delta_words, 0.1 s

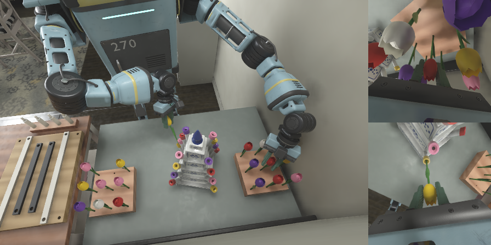R -93 672 415, -1 94 -35, -53 -30 -80, 29. L 311 695 228, -25 89 -38, 84 -1 -55, 28. Base. Camera 853, -3 85 53, 100 3 0

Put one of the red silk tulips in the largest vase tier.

R up 1 tipaway 0 open 23 L up 10 tipaway 0 close 1 B500500500
